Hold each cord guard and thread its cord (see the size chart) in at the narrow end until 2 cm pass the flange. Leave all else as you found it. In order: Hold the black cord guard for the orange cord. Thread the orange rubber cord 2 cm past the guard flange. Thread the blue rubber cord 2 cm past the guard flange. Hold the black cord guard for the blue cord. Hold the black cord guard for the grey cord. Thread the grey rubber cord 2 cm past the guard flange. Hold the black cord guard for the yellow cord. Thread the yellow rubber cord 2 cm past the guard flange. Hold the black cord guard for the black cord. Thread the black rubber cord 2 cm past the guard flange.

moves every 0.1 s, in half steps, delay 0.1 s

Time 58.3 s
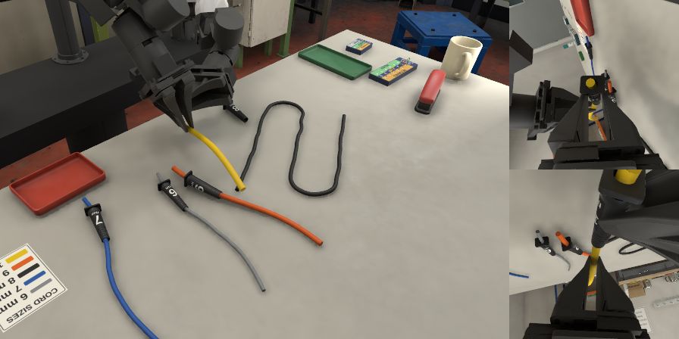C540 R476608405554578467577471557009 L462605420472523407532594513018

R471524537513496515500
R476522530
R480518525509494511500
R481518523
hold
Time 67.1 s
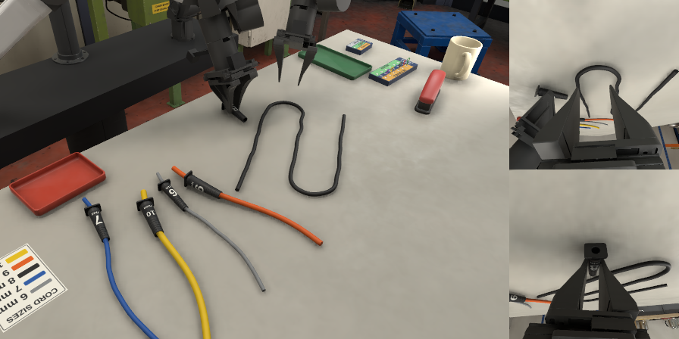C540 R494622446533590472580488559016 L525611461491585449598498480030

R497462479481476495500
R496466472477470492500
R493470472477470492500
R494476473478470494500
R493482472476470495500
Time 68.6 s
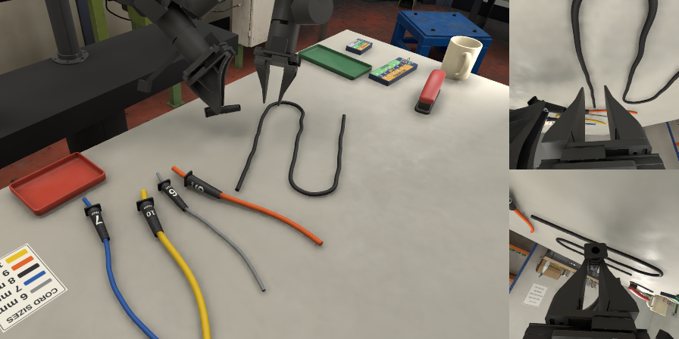C540 R488612427568565466519530594016 L513609435490585448597497477027

R490490471476468495500 L473502440500502500500
R491492473478468494500
R491492473478468494500 L494502497
R491492473476470495500
R491492473475470493500
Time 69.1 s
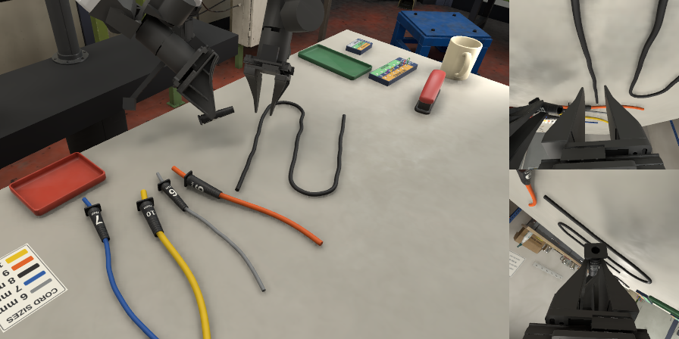C540 R486611420578556474495548588016 L509609425490585448597497476027

R490492471475470493500
R490494471475468493500
R493492472476468495500 L499506494
R491492473478468494500 L484506461500500500500
R491492473477468492500 L470508427500502500500
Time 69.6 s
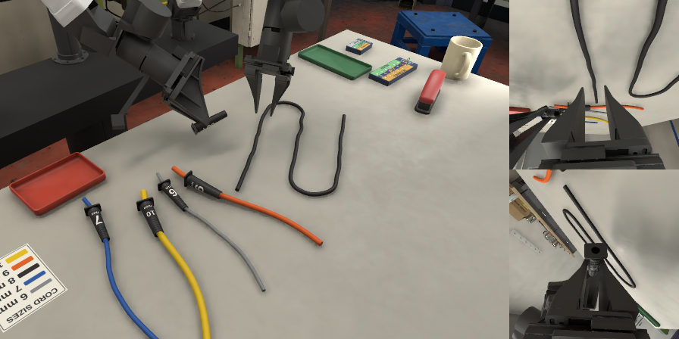C540 R484611413586549485476565572016 L509609424490585448597497476027

R490494474475470493500 L464516424
R491496475476470495500 L469524446500502500500
R493496479481474495500 L482522476
R495494482485482495500
R497492490491490496500 L498500497
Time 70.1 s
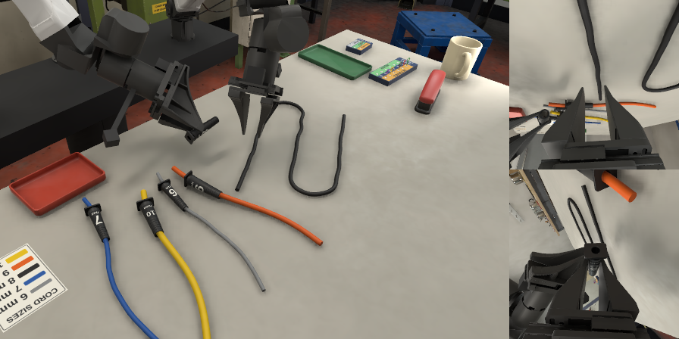C540 R481611407590544498463577552016 L503612411489584447597496474027

hold
hold
hold
L508518498496500500500
L514532497490502499500
L511540499488502500500
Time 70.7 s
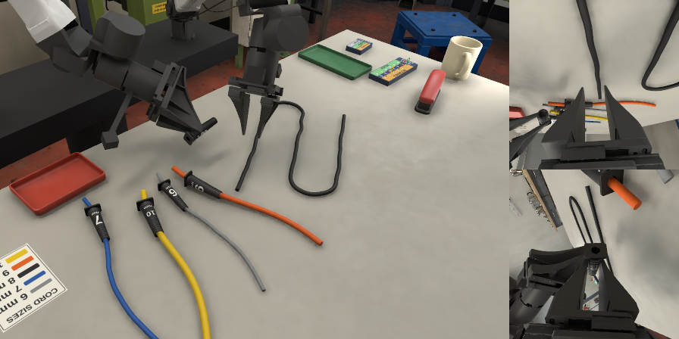C540 R481611406590544500462579549016 L504613410490583445597495474027

L509534500490502499500
L508526498
L504522500
R500500500500500500500 L500500500500500500500
hold
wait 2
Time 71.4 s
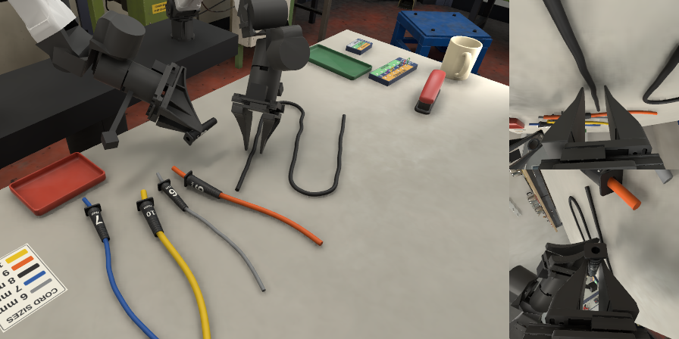C540 R481611406590544500462578549016 L505621410489580442596494473027

hold
L498498497496500498500
L494498494494502497473
hold
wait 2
L499496498
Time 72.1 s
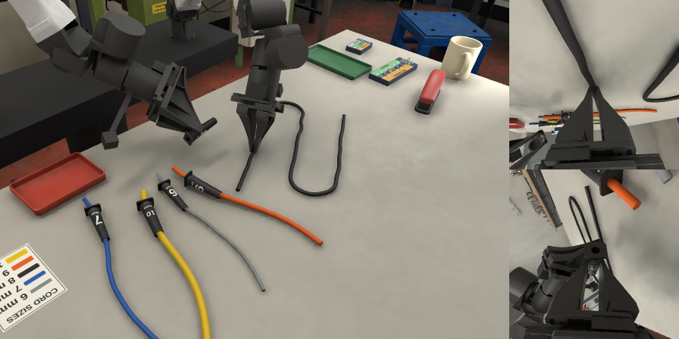C540 R481611406590544500462578549016 L504621410489579440596493473007

L497484502
L496466509
L495446515
L491430517
L492428518
L493436516
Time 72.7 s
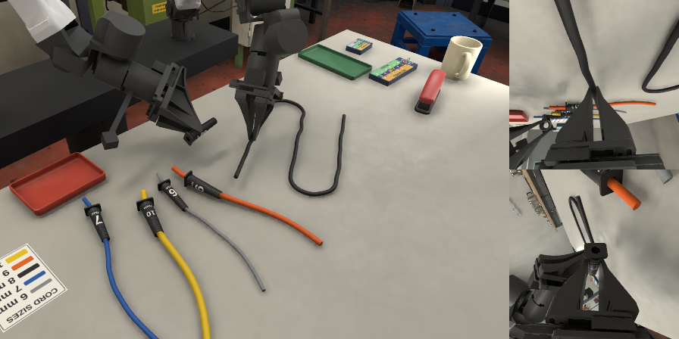C540 R481611406590544500462578549016 L503613413489579440596493473007

L494456510
hold
hold
hold
R496498484498498501500 L497490527498504501500
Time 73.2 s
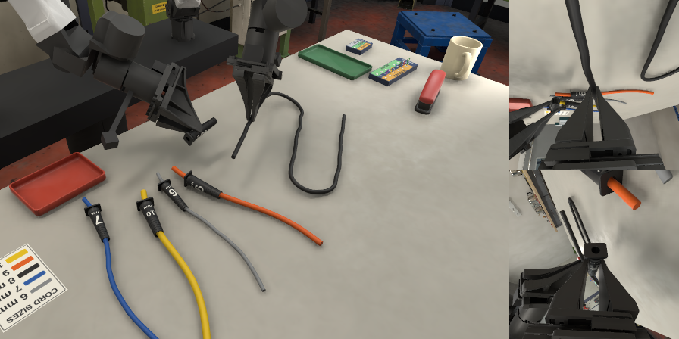C540 R481611406590544500462578549016 L502606415489579440596493473007

R491496468496494500500 L492492551498506501500
R488498463490488503500 L493492545
R488500467484484504500 L498494524498504501500
R489502472481480506500 L494500538498514505500
R492502474481480506500 L485508566501526511500
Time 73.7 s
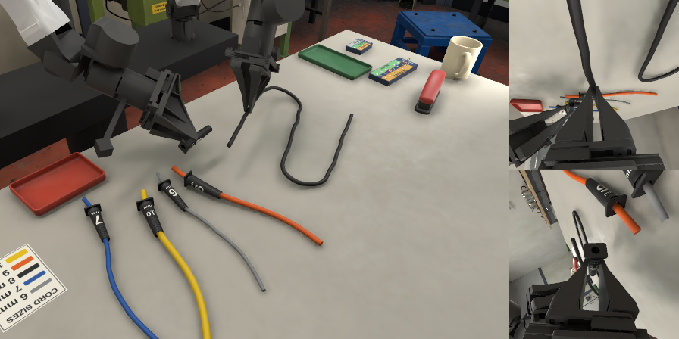C540 R479612400589546503457580541016 L501606422486579440595494470007

R498500485484482504500 L481508564503526510500
R503496498489486501500 L482504540501520506500
R506496503494492501500 L487500517498512504500
L492496507
hold
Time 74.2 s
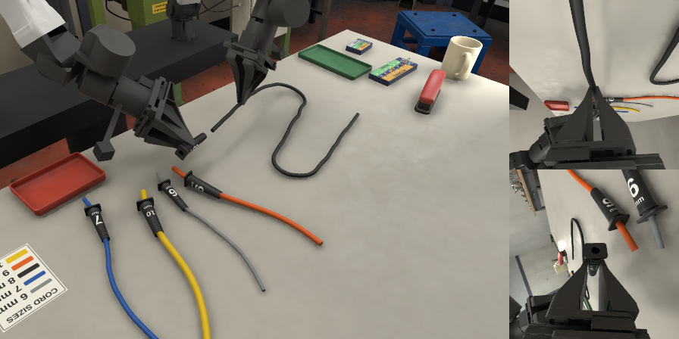C540 R478613398586551509449582525016 L497609433471578445588500453007

L499494503500500500500
hold
L504492502
hold
R503498501500500500509
R506492503
R509484504499500498500
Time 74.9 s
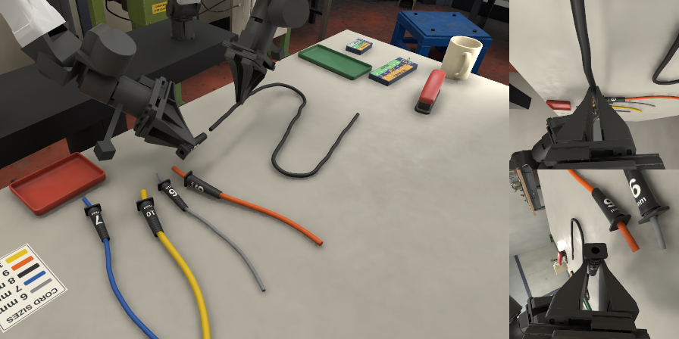C540 R478612398586551509449582525016 L497609434470579446588501453007

R509484504
R506486503
hold
hold
hold
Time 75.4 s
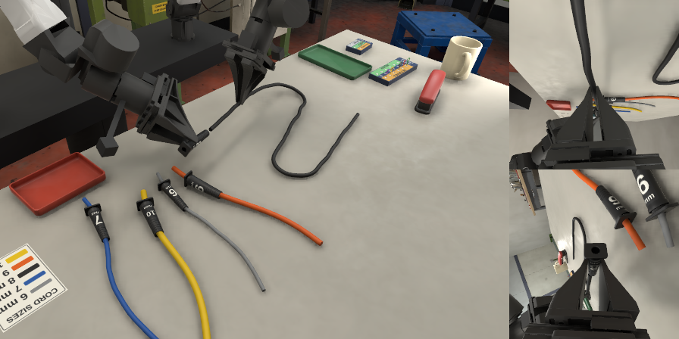C540 R479611398585551509448582525016 L497609434470579446588501453007

L495500496500500500500
L490506494502502499500
L493506495
L494504497
hold
L497504499
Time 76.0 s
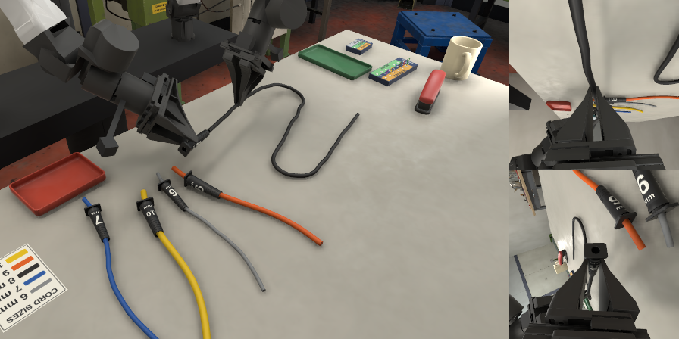C540 R479611398585551509448582525016 L495609433470579446588500452007

hold
L497504499
hold
L495502496
L495500491
L492498486
L492498482
L489498476497500502500
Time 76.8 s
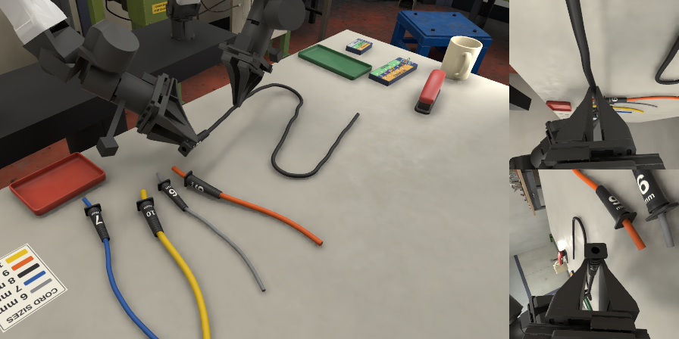C540 R479611398585551509448582525016 L495609431470579447588501452007

L485500469495502503500
L481504462491504505500
L478504453490504506500
L474500446491504505500
L471494441492504502500
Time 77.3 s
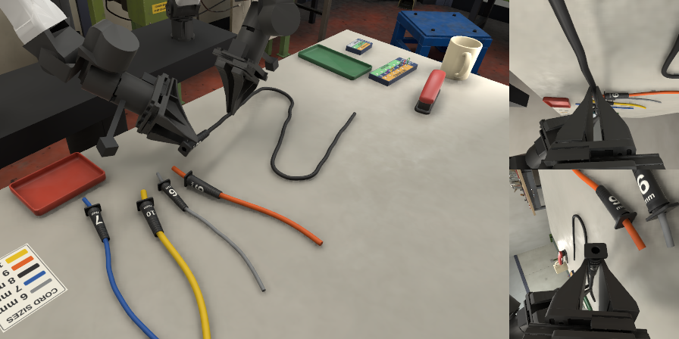C540 R479611398586551509448582525016 L491610424467576443587501451007

L470492439494506501500
L471492445494506501500
L475494452497506502500
L480496461497506502500
L487496468
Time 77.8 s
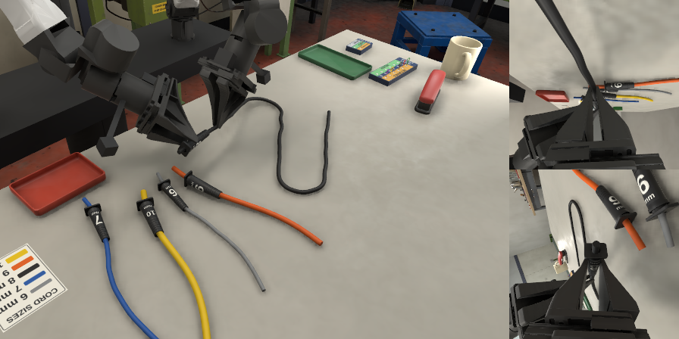C540 R479611398586551509448582525016 L485609411464573442585500447007

L491498480
L493496483497502499500
R505490504
hold
hold
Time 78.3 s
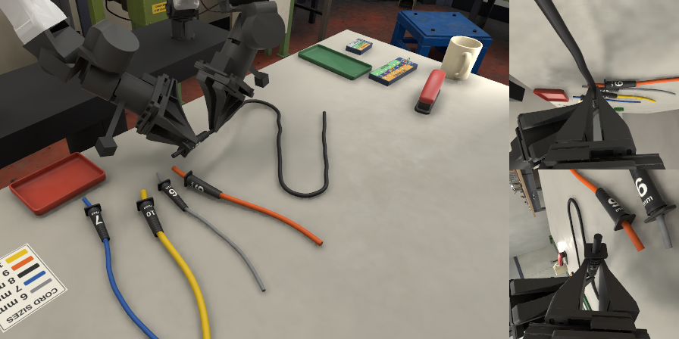C540 R479611398585551508448582525016 L484609408463573443585501447007

R505488504501498497527
hold
R506490506
hold
R501488502
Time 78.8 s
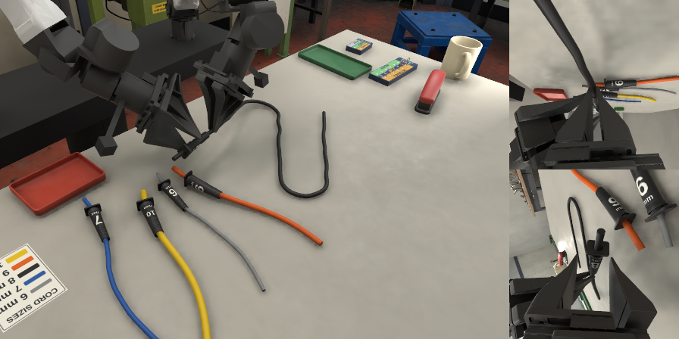C540 R479611398585551508448582525043 L483609408463573443584501446007

R478476494502500499500
R451466486503504501500 L499496489
R427464465506512503500 L519492494496500498500
R417470446511518507500 L544488500498496497500
R415478431512520509500 L573490507500486496500
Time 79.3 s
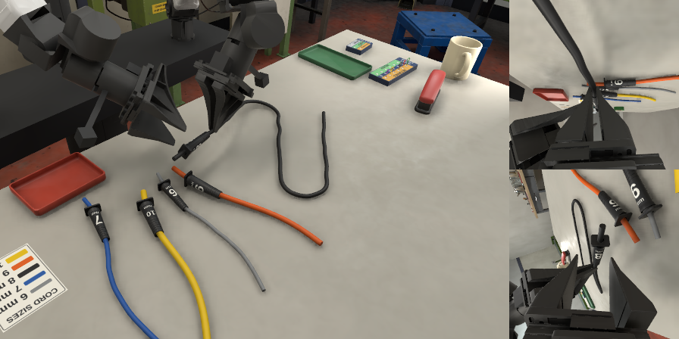C540 R471605394586551506449581528043 L485609408464573442585500447007

R418482425513520511500 L595500513502476492500
R418486420513522511500 L601518516505470488500
R421486418513522511532 L589536514506468487500
R427482415512522509500 L560550508506472490500
R430480413511520507500 L532554505502478492500
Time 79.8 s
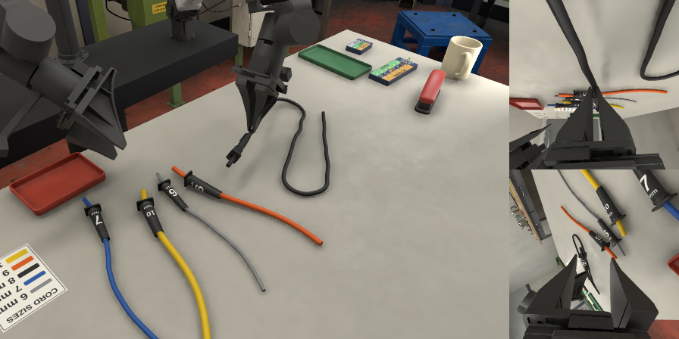C540 R451601375581559496449573546057 L505611411480578440593496464007

R442482427509516504500 L515542503502488495500
R459488448506512503500 L508524502501494497521
R476496470
R491500489503502501500 L504498500
R499500498 L503498501
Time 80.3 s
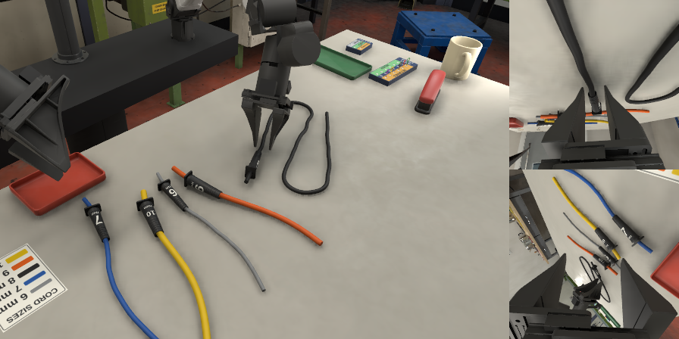C540 R438598360577563490453567557075 L509620412489579440596493473028

hold
hold
L501472506500498500500
L498446513503494501500
L488422528505488502500
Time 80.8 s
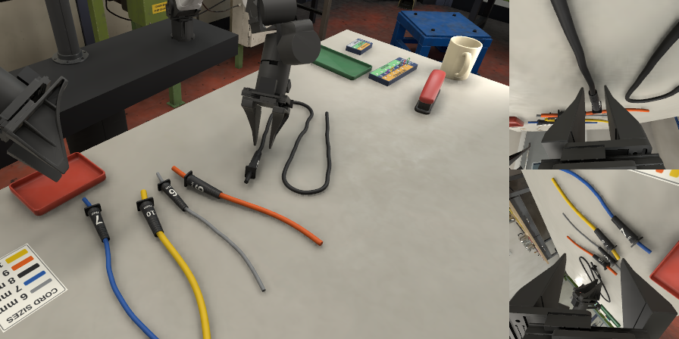C540 R438598359577563490453567557075 L509618413489580440596493474028

L485414543509480504540
L474418556512474505540
L466434561512476505540
L464454555509480504518
L472472544509486504500
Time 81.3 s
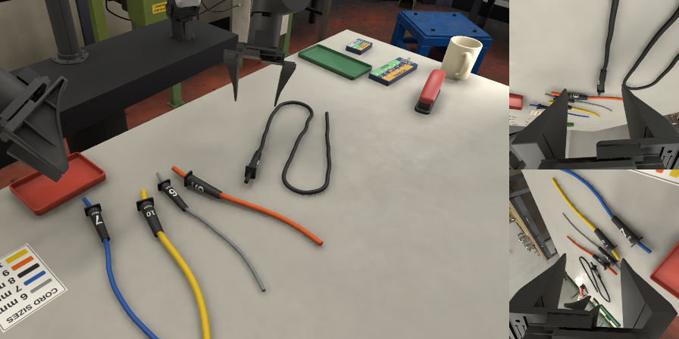C540 R438598359577563490453567557075 L503601425496584446600499490075

L484484525505492502500
L494492510
hold
hold
hold
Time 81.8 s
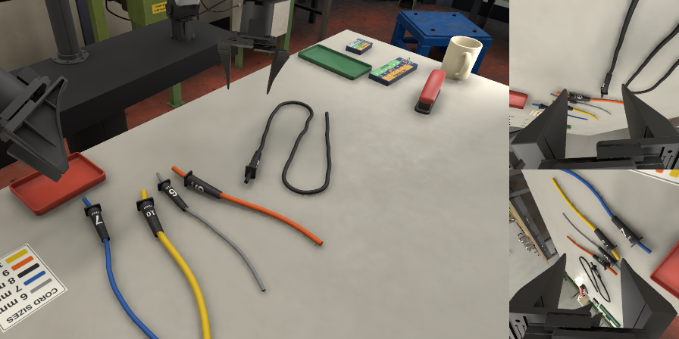C540 R438598359577563490453567557075 L500599429497586449600500495075

hold
hold
hold
hold
hold
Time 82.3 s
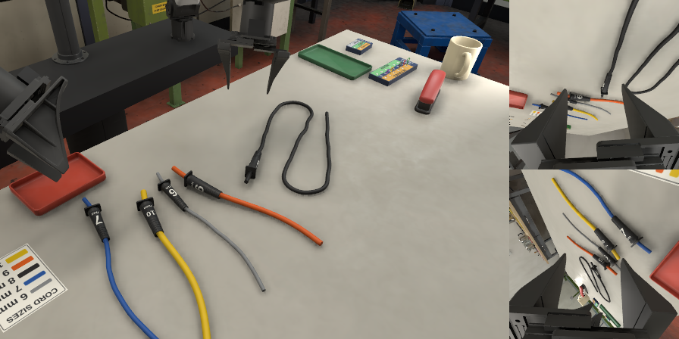C540 R438598359577563490453567557075 L500599429497586449600500495075

done
